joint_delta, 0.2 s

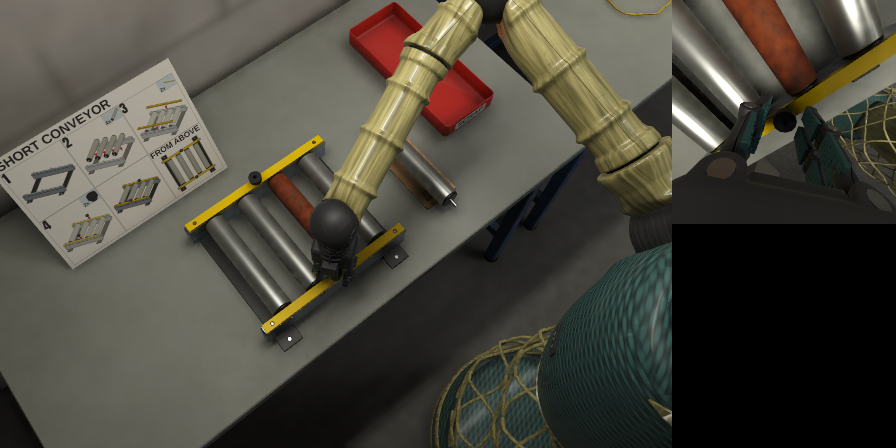R joints 113 31 61 117 101 66 161, 629 -33 108, 0 1 -100, -99 -12 0, 42. Torso joints 630. Base. Camera 457 398 1371, 15 -38 -91, -94 -35 -1

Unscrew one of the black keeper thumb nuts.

R498500499499499498499460 B500500500
